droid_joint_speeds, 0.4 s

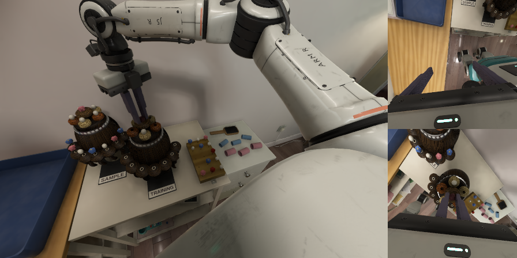R joints 112 18 -103 74 -69 90 32, 526 -88 310, 0 0 -100, 36 -93 0, 20. L joints 28 138 17 115 -27 106 -150, 208 309 511, 0 0 -100, 0 -100 0, 128. Torso joints 369. Base. Head -34 45. Camera 138 -45 600, 59 -39 -71, -56 -83 0

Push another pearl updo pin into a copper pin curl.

[0.00, 0.00, 0.00, -0.01, 0.00, 0.00, -0.01, 0.76, 0.00, 0.00, 0.00, 0.00, 0.00, 0.00, 0.00, 0.00, 0.000, 0.000, 0.000, 0.000, 0.00, 0.00]
